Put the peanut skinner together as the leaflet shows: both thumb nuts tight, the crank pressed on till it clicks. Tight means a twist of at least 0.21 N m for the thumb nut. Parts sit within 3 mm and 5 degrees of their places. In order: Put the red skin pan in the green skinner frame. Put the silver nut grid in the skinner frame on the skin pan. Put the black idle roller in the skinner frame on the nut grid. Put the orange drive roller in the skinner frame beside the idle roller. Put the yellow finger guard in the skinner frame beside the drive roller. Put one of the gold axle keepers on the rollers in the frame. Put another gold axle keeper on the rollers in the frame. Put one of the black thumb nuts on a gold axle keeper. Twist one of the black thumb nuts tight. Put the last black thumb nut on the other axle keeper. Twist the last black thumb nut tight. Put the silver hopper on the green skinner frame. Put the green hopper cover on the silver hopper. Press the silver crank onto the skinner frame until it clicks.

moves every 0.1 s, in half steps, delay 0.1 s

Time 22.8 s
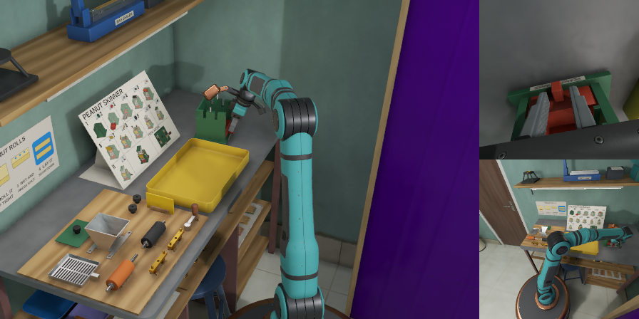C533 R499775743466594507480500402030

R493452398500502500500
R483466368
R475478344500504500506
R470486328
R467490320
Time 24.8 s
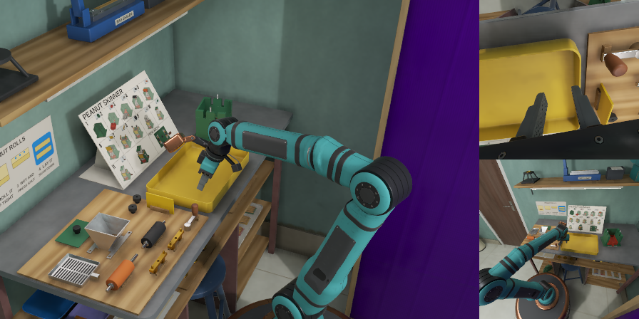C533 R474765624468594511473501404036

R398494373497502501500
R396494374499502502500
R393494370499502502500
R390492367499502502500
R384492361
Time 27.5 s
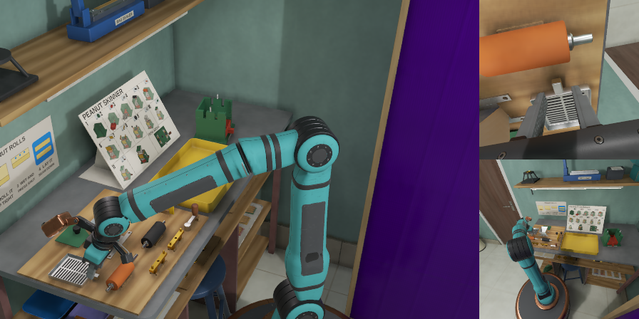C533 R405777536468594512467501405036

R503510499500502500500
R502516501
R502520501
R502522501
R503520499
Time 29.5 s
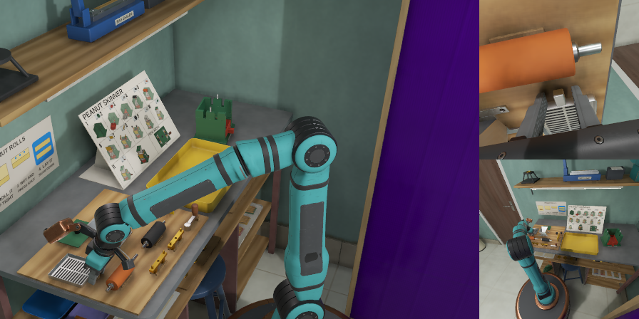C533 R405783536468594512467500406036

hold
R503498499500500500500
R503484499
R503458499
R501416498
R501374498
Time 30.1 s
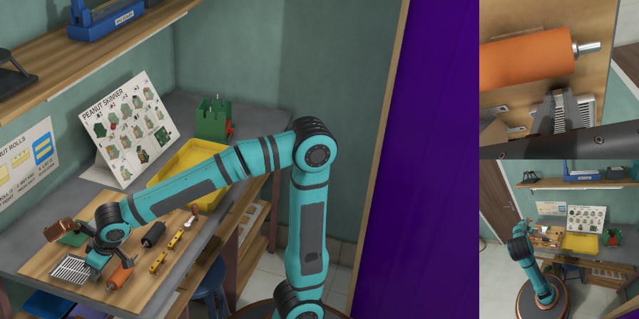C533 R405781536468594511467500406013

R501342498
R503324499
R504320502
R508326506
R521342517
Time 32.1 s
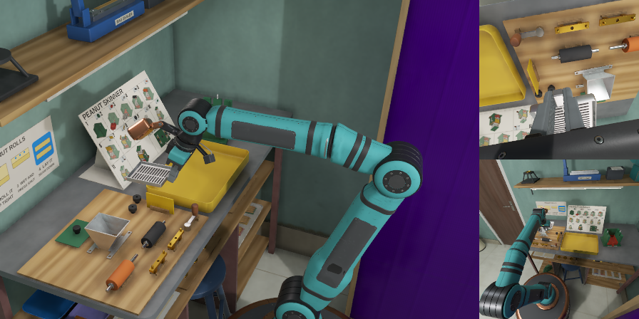C533 R458733590467594509471499404013

R604512599
R603510599
R601510598501498498500
R600510599
R596512602
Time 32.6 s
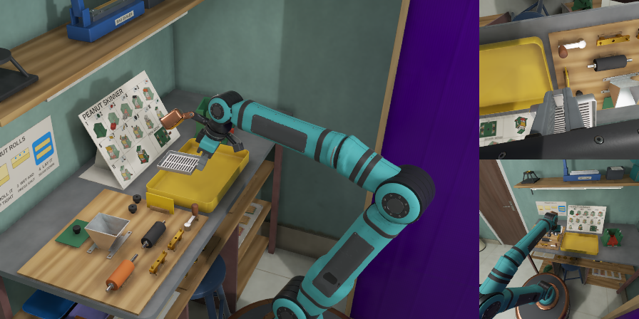C533 R477735610467594509472499404013

R593512605503498499500
R590512615
R587512629503498499500
R584514645501498498500
R577516659
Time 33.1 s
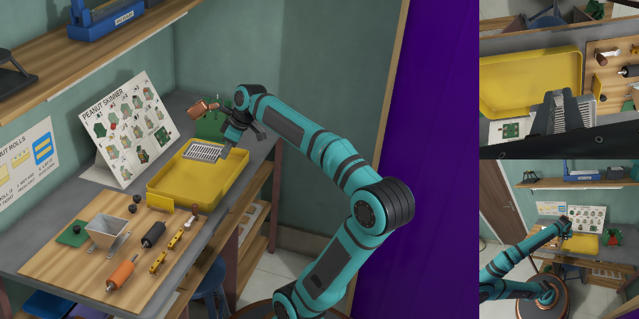C533 R495738631466594509473499404013

R570518667501498498500
R565518674501498498500
R562518675
R560518675501496498500
R560518675
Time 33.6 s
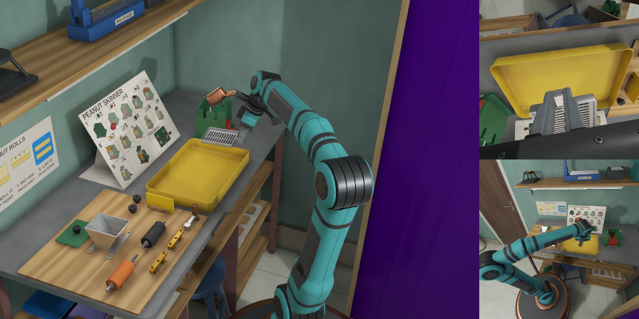C533 R507741662466594508475499403013

R560518675
R560518675503498499500
R560518674503498499500
R560518674503496499500
R560516674
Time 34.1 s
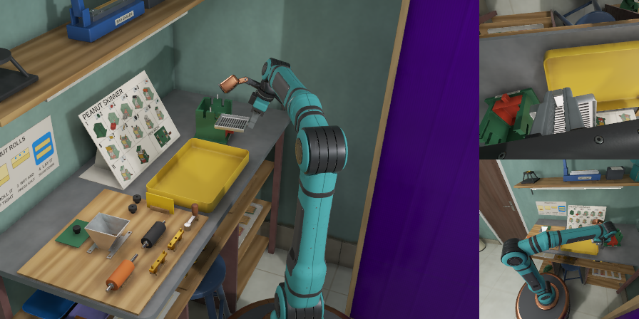C533 R519744698467594507477500403013

R558520670
R553526661500498500500
R545538641500498500500
R534554615
R522560585
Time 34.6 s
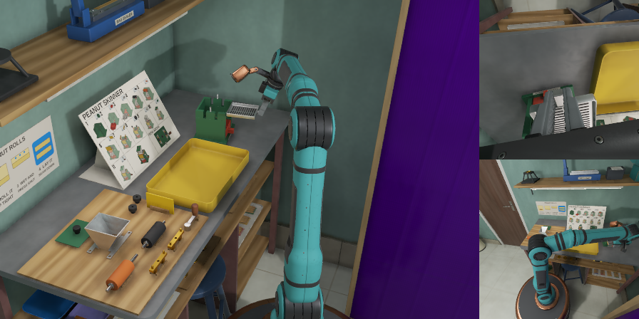C533 R527749726467594507479499402013

R511546550
hold
hold
hold
R500500500
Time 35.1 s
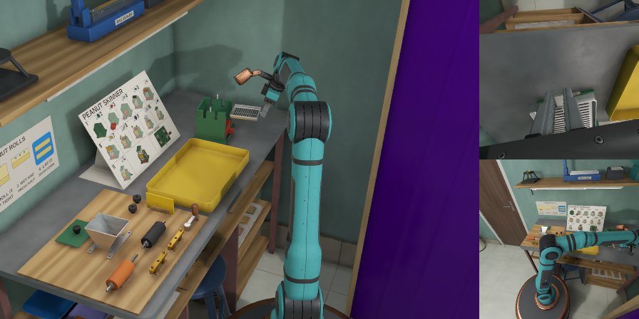C533 R530757737467594507479500402013

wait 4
R499496497
hold
hold
R496530500
R493562505
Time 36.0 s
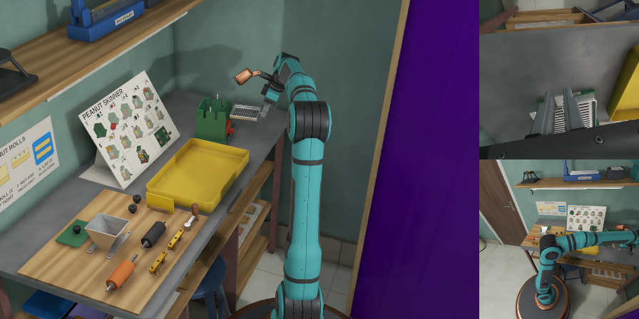C533 R530757738467594507479500402013

R490576506
R491564504
R496538500502498501500
hold
hold
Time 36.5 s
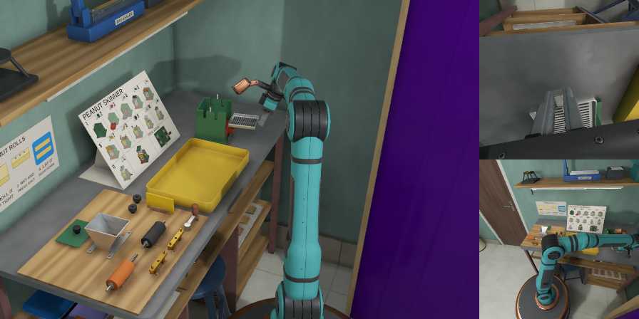C533 R528768739467594507479500402013

hold
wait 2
R498498499
R496498498
R491498500
R487496500
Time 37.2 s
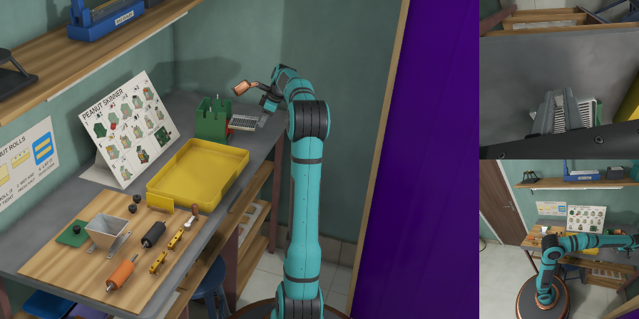C533 R528769739466594507480500402013

R483496503
R483496503
R488498501
R494498499
hold
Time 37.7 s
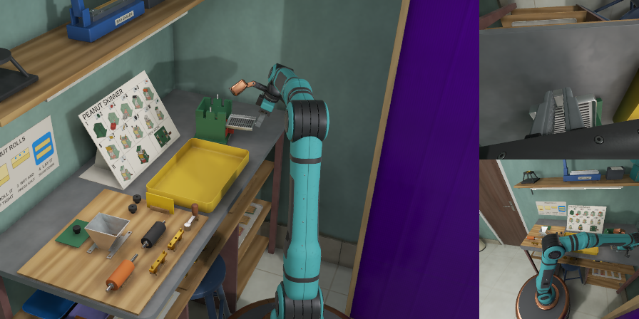C533 R525769739467594507480500402013

hold
R484496501
R468496506
R440496512
R419498518
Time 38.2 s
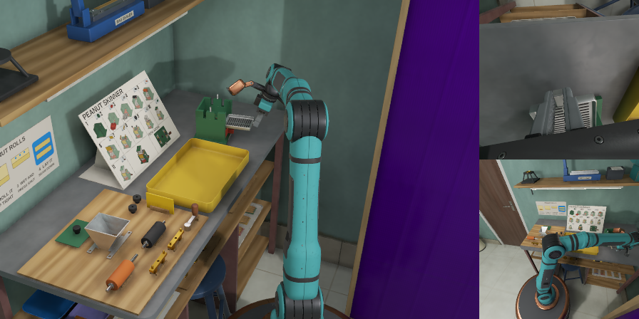C533 R522769740467594507480500402013

R405498520
R402498520
R412498519
R426502514
R445504511
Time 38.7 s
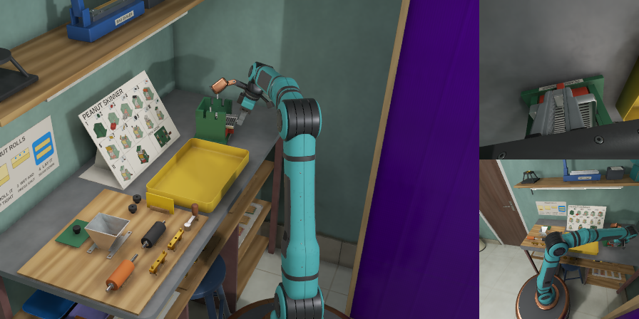C533 R505769743467594507480500402013

R461504507
R476500504
R486500502
R491500500
hold
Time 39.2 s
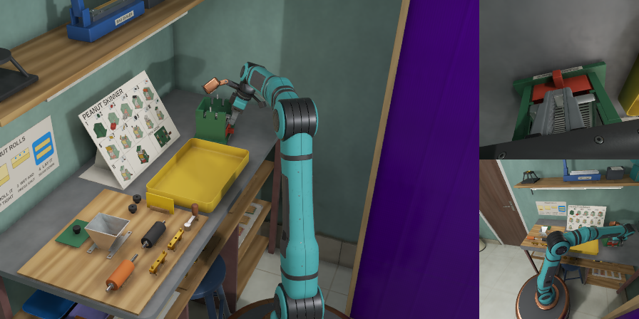C533 R499770745466594507480500402013

hold
R498500499500500500517
hold
hold
hold
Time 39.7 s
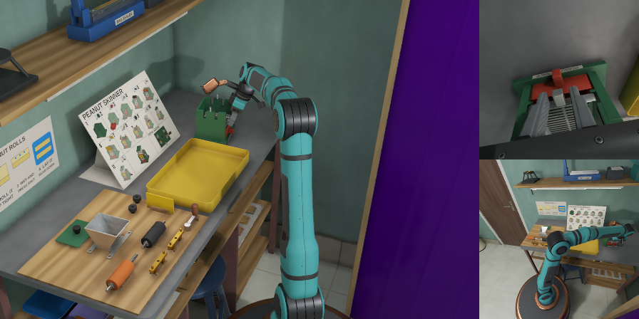C533 R498770745467594507480500402030

R504482497
R506456496
R506420492500502500500
R508388484498504499500
R502376465496510498500
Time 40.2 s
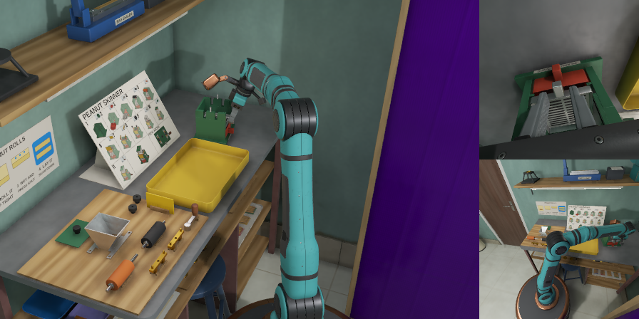C533 R499764744467594507480500402030

R493386443495516497500
R478416415490524497500
R464448388488532496500
R452480364485538495532
R444500344485544495500
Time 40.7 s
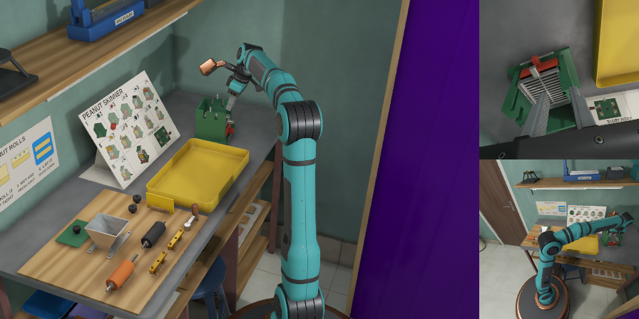C533 R496747731469595507467496406030

R438514334483546494500
R436520329485548495500
R437522327485550495500
R437524327485550495500
R437524327486550493500
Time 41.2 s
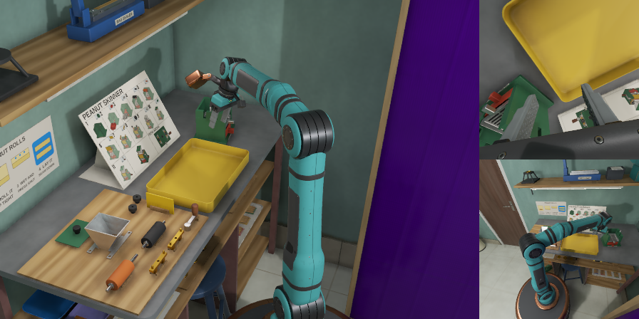C533 R484750700476597506439489421062

R437524327486550493500
R437522327486550493500
R437522327487552494500
R437522327487552494500
R437524327488552492500
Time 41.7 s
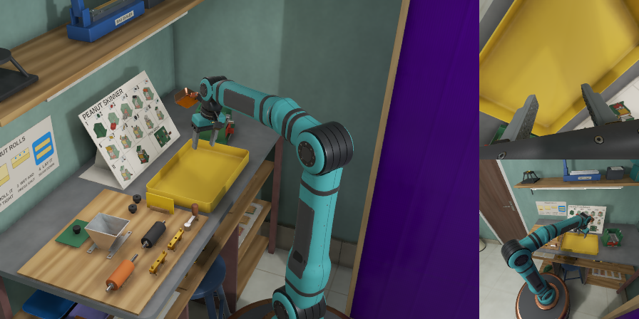C533 R473755668482598504416487447062

R435524326488552492500
R435524326490550493500
R434524328490552493500
R434522328490552493500
R434522328490552493500
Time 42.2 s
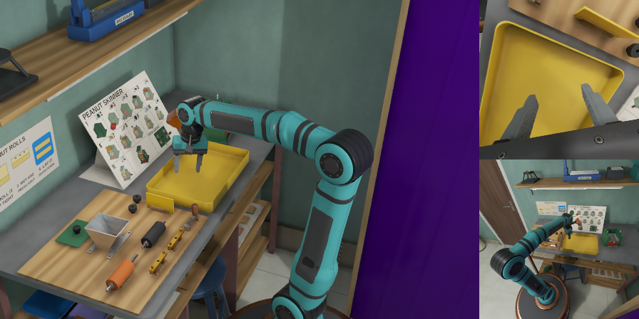C533 R461760635489599503403490479062

R435522326491552491500
R435524326493550492500
R434524328493550492500
R438524334493548492500
R442522348493546492500
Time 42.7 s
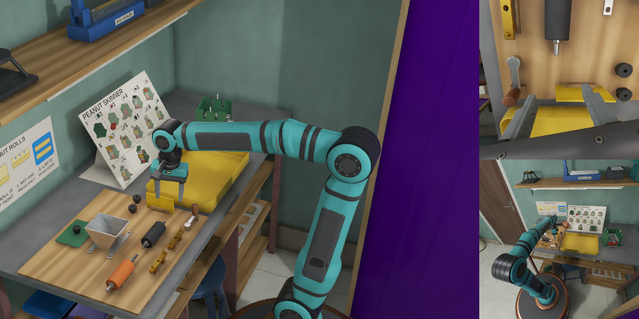C533 R449765603495600502401495514062

R451522370495540493500
R461520395496532494500
R472518423497522496500
R482516451
R490514475
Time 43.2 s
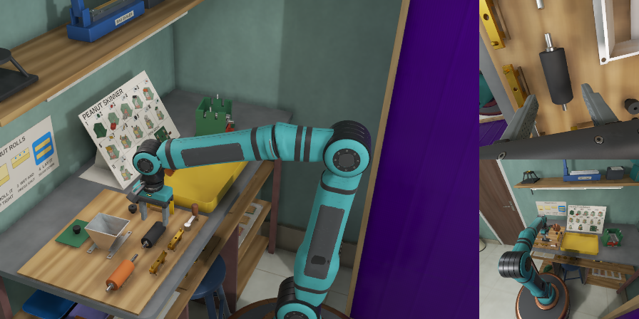C533 R441769581500600501407500536062

R496512489
hold
hold
hold
hold
R502502496
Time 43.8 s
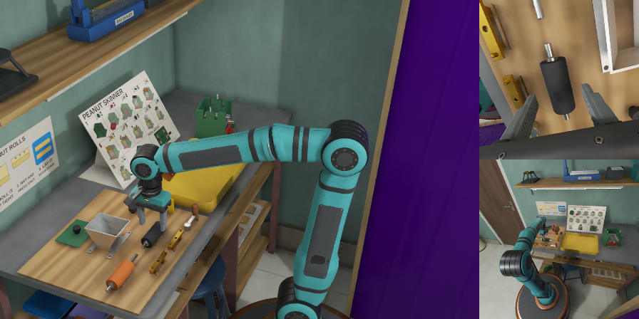C533 R441771579500600500407500537062

R502508496
R502520496
R501528498
R501536498
R501540498
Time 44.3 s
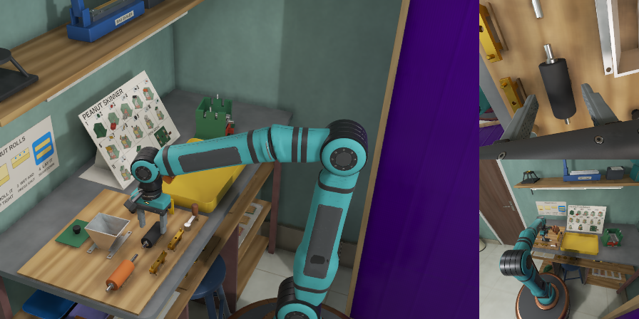C533 R440774579500600500407500537062

R501536498
R501526498
R502516496
hold
hold
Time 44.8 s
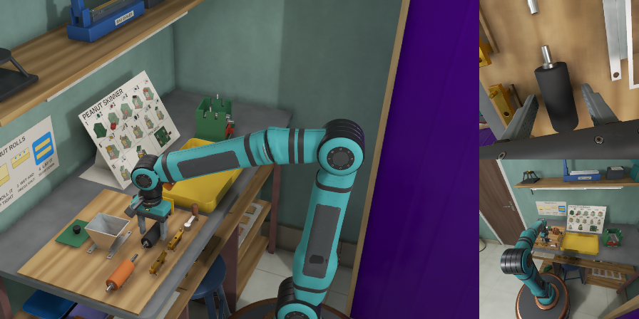C533 R440780579500600500407500537062

hold
R503498499
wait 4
R504496497
hold
hold
R503498499500500500460
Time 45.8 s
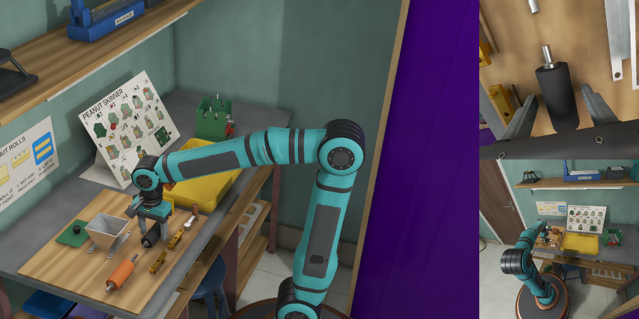C533 R441780579500600500407500537062

R501498498500500500460
R501498498500500500460
R501498498500500500490
R501488498500500500490
R501470498500500500490
R504444502
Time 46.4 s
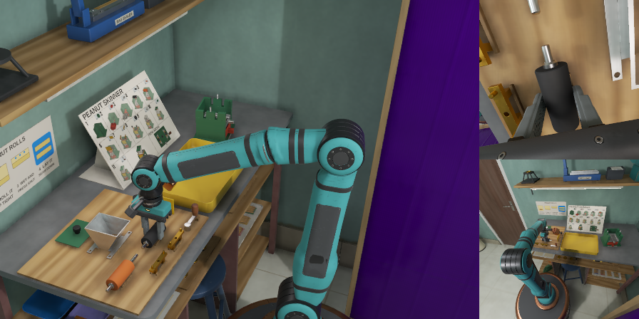C533 R441780579500600500407500537039

R505420512501498503500
R510406530502498505500
R515404555503498508500
R520416584503498513500
R528430615504498515500
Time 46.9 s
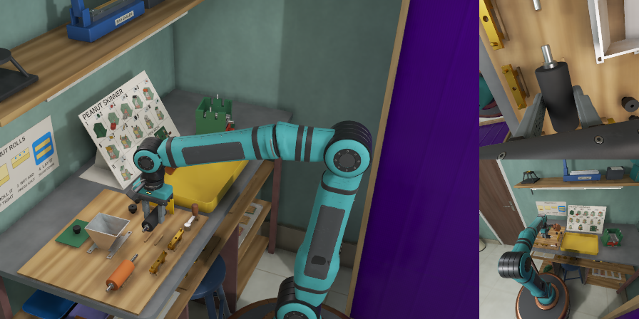C533 R442766584497600500407497536039

R532444641505496521500
R536452659507496521500
R538458669508496524500
R541460673510496525500
R542460675510496525500
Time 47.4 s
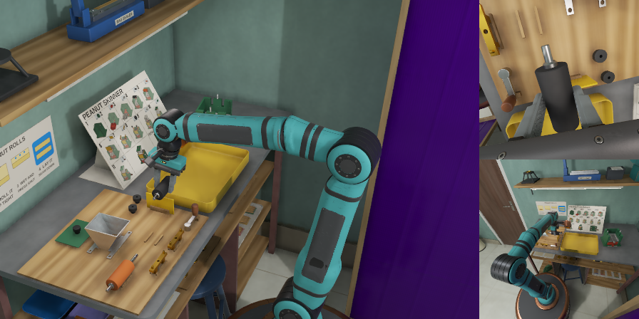C533 R447756611484599501407485534039

R542460675510496525500
R541462677511496523500
R541462677511496523500
R541462677511496523500
R543460678510496525500
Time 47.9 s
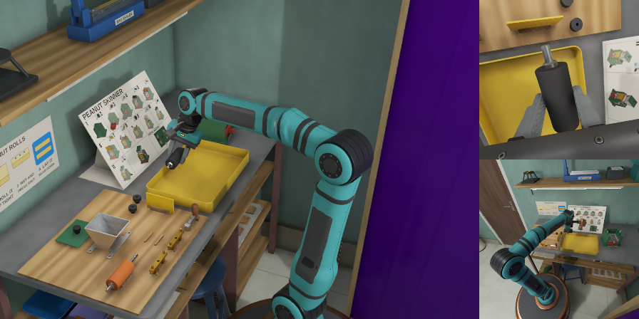C533 R453749645469595505410468530039

R543460678510496525500
R543460678512496526500
R541460677512496526500
R541460677510496525500
R541460677510496525500
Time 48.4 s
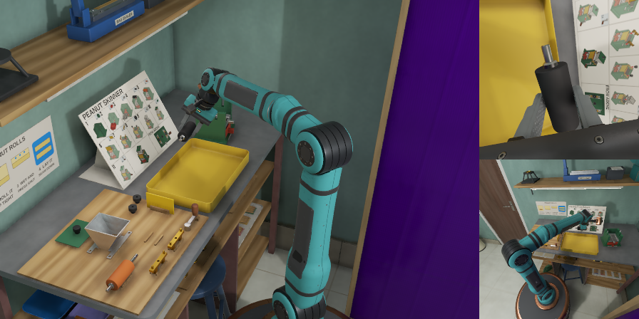C533 R460742678453588509416453525039

R543460678510498525500
R543460678510498525500
R544458676510498525500
R542458675512496526500
R542460675512496526500
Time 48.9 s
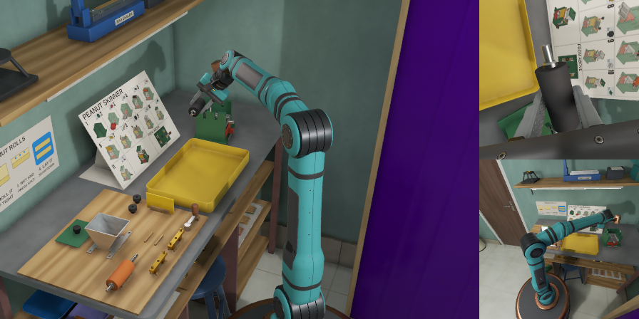C533 R467734716438578512425437520039

R540468666511498523500
R537482653510498521500
R531504630509498518500
R525532602506498514500
R520560572505500512500
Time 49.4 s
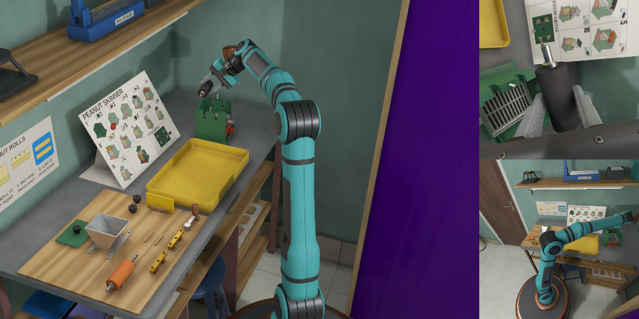C533 R472732742429569514432428515039

R512586542503500508500
R508590520
R505580507
R504554502
R503530499
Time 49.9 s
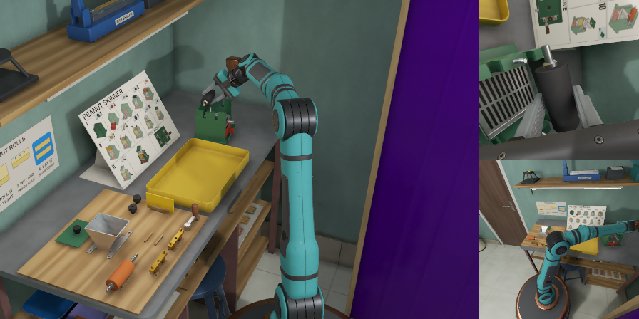C533 R474748750426566515436425513039

hold
hold
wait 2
R504496497
R504498496502502501500
R504506496
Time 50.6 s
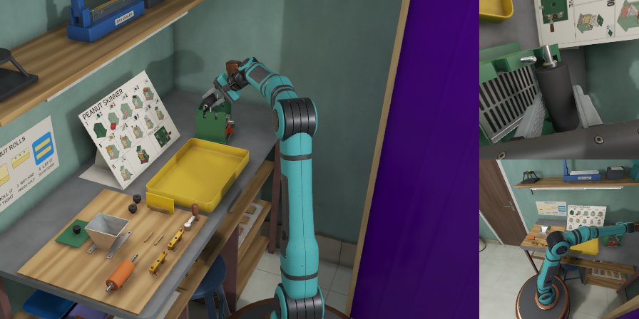C533 R474750750426566515436425513039

R504514496
R504524497502502501500
R504530497
R502534496
R502534496
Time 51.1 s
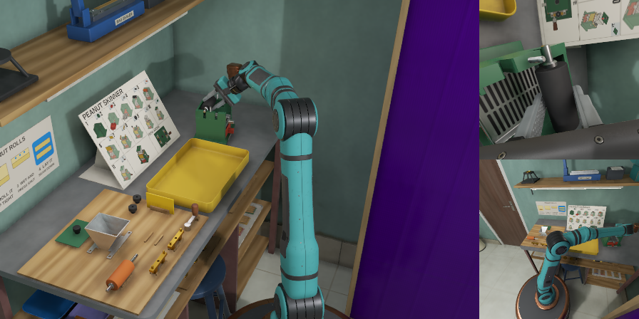C533 R474754750426565517436424514039

R502530496
R503522499
hold
hold
hold
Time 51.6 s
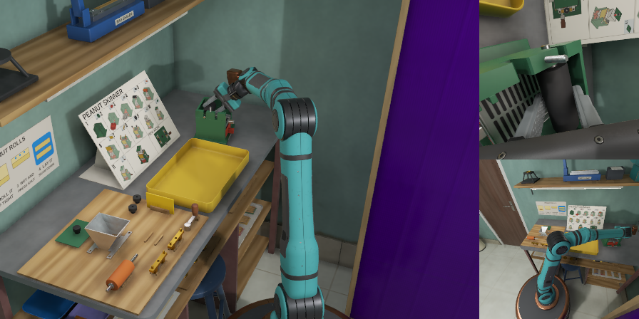C533 R474759750426565517436424513039

R501500498500500500510
R501500498501500498508
hold
hold
R504494497
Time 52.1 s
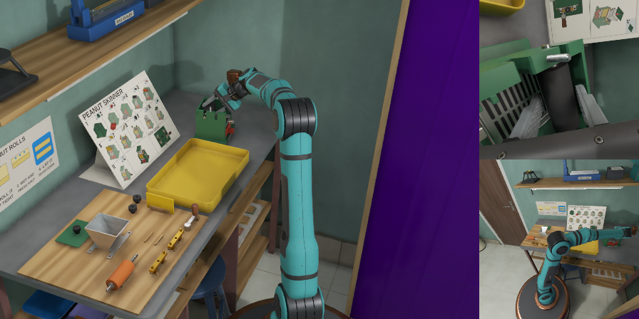C533 R474760750426566517436425514047

R514486494
R527472491
R539448488
R545426487
R535406484
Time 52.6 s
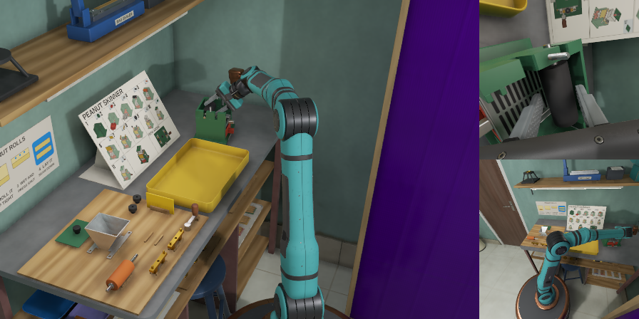C533 R477757749427566517436425514047

R522396479
R504404466499500497500
R491418446498500495515
R479442418497502492500
R470464391495502488500
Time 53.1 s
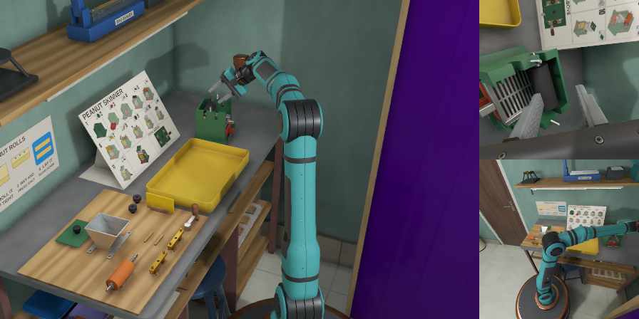C533 R481740745427567517435425514049

R461488364494502486500
R454504347493502483500
R451516334493502483500
R451522330493502483500
R450524327494502481500
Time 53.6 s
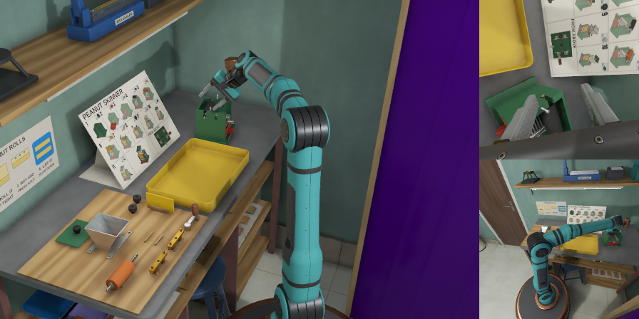C533 R474737721434573515429432517062

R450524327492502480500
R450524327492502480500
R450524327492502480500
R453524326492502480500
R453522326494502481500
